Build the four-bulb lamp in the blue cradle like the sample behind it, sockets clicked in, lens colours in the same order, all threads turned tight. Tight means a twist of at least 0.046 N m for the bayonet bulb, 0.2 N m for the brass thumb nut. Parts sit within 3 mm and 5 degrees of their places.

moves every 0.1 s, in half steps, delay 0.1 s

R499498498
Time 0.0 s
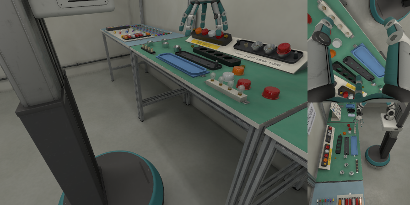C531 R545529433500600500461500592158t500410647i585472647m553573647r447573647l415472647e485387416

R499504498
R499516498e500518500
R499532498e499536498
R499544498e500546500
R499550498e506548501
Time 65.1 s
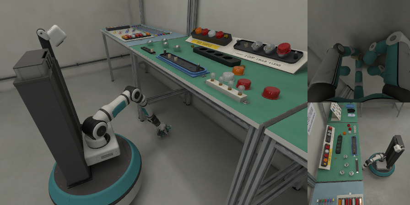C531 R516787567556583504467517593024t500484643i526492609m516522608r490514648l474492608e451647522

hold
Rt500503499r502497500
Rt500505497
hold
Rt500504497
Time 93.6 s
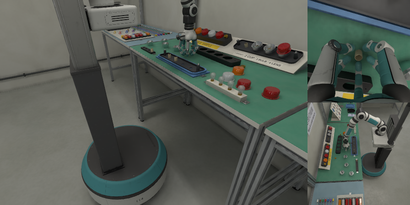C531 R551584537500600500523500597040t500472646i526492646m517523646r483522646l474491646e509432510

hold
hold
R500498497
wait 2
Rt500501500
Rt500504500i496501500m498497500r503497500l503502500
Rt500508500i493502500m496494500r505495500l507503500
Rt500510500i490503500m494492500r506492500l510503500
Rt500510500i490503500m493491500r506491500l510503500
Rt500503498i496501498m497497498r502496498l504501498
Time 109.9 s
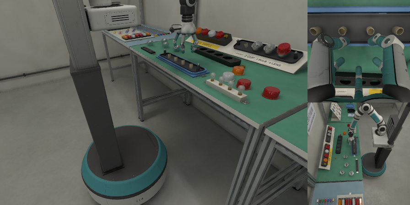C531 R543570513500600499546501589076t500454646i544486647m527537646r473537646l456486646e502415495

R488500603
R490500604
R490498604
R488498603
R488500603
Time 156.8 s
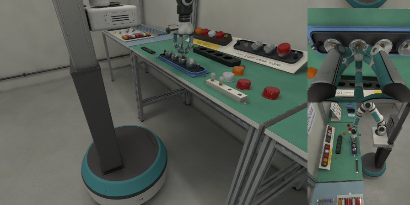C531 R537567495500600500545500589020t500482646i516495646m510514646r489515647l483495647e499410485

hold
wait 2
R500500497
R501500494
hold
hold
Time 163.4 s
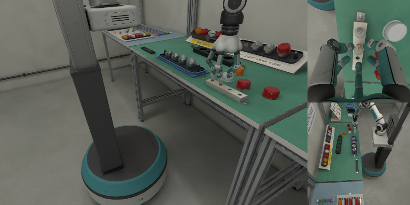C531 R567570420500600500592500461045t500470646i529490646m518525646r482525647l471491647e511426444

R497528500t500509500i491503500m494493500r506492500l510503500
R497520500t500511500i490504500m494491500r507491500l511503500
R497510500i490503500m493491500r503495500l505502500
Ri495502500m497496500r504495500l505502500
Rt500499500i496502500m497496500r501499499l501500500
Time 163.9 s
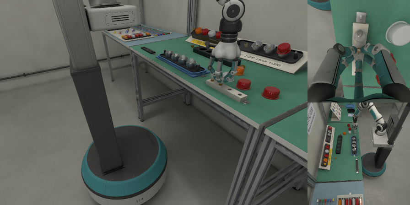C531 R567576420500600500592500461022t500482647i517494647m511515647r488516648l481494647e514430442

R498496501t500504498i496501498m498497498r504494497l506502497
R498480501t500508496i492503495m495493495r506491494l510503494
R498462501
R495446504500494500500
R493440511500486500500t500506497l508502496
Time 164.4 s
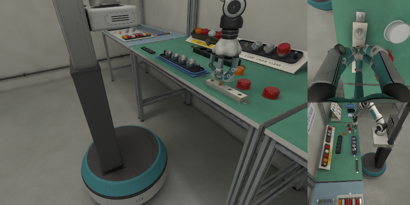C531 R567571420500600500592500462020t500482647i516495646m510514646r490515647l483495646e510425444

R486444531500476500500
R476454554500470500500r504491495
R468468573500466500500
R462482582500462500500
R462492585500462500500
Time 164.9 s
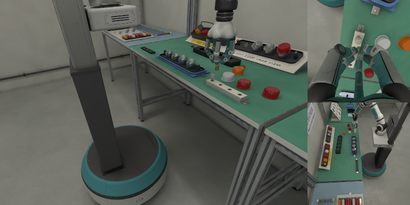C531 R561559433500600499599500487020t500482647i516495646m510514646r489515647l483494647e503414454

R462496585501462502500
R462498585503462500500
R462500585502462499500
R462500585500462500500
R463498587501464502500
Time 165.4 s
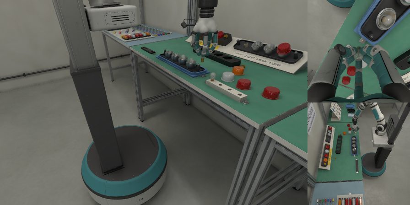C531 R552559455500600499598500521020t500482647i516495646m510514646r489515647l483494647e499409463

R462498585501464502500
R462498585502462499500
R462498585502462499500
R464498584501462502500
R464498584501462502500
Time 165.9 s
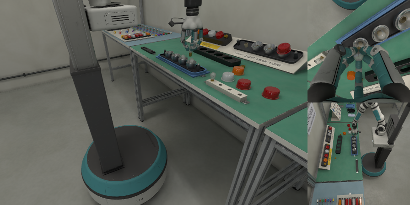C531 R541558481500600499582500557020t500482647i516495646m510514646r489515647l483494647e494406477

R461500583501462502500
R464502584503462500500
R464506581503464500500
R466518574502466499500
R472528562502470499500t500507497i493502496m497494497r504491496l508503496
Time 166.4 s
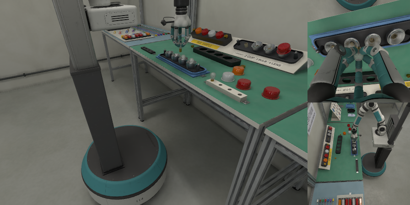C531 R532560505500600499557500582020t500482647i516495646m510514646r489515647l483494647e491406490

R483534536501482502500
R493530513501492502500
R498518501
hold
hold
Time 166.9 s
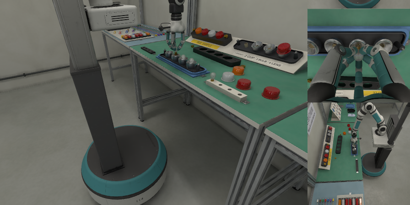C531 R529567512500600500546500589020t500482647i516494646m510514646r489515647l483494647e495410495

hold
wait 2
R499498496
hold
R499498496
hold
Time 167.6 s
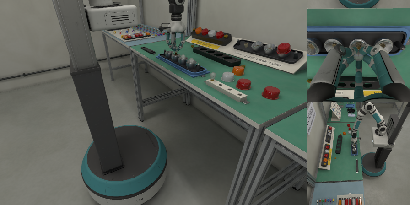C531 R529567512500600500546500589020t500482647i516494646m510514646r489515647l483494647e495410495

hold
hold
R500520497
R500538497
R499536498t500507496i494502497r503491495l509502495
R499522498500506500500
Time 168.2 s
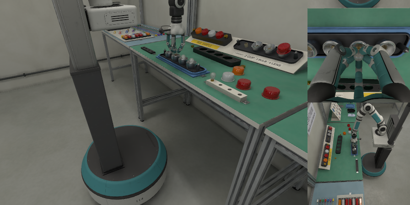C531 R529573512500600500546500589020t500482647i516494646m510514646r489515647l483494647e499414497

R498510497502544499500
R500502497500584497500
R500502497500600500500
R500502497500604500500
R500502497500606500500
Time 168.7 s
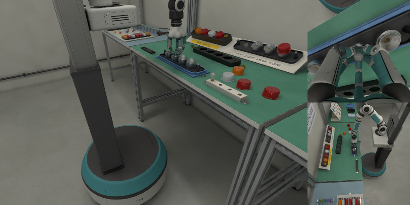C531 R529574512500600500584500554020t500482646i516494646m511514646r489515646l483494646e500415497

R500502497500606500500
R500502497500604500500
R500502497502604499500
R499502496502606499500
R499502498500606500500
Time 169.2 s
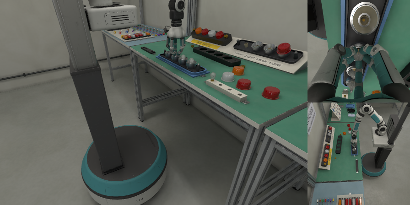C531 R529575512500600500587500451019t500482646i516494646m511513646r490515646l483494646e500415497

R499502498500582500500i494505497m495496497r501490497l509501496
R499500498500540500500i496508497m493498497r499489497l510497497
R500500497i496511497m491500497l510493497
hold
Rm490500497l510493496
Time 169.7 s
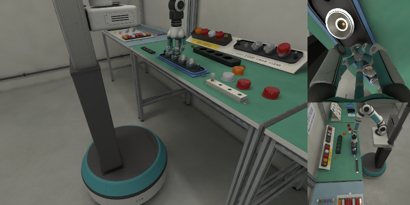C531 R529575512500600500556500417019t500483646i515490646m513512646r492515646l483499646e500415497

Rt500503498i497504498m495499498r500495498l505498498
R500500497t500499500i499500500m501499500r501500500l500501500
R500498497i501500500m501500500r500501500l499500500
Rr500501500l499499500
R499490498t500499500i502501500m500501500r499501500l499499500
R499472498m501502500r499502500l498499500
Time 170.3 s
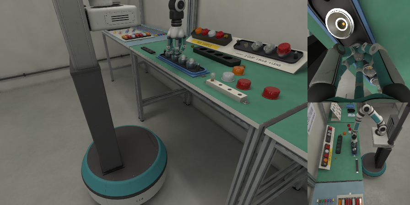C531 R529574512500600500555500417022t500481646i516488646m515512646r491516646l481499646e500415497

R503460488500498500500t500495500i505499500m503504500r497505500l495497500
R508458471500492500500t500492500i509500500m503508500r494507500l492495500
R519464450500484500500t500490500i511500500m503510500r492507500l491494500
R530478421500474500500i508501500l494495500
R537490403500468500500
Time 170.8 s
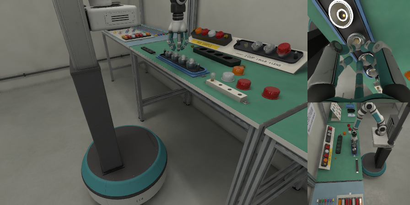C531 R531565506500600500560500420037t500473646i524489646m517519646r486522646l474494646e495409491

R539496397500466500500i502501500
R540498395500466500500m500502500l500499500
R540498395499466498500
R539500397497466500500
R540500398497466500500
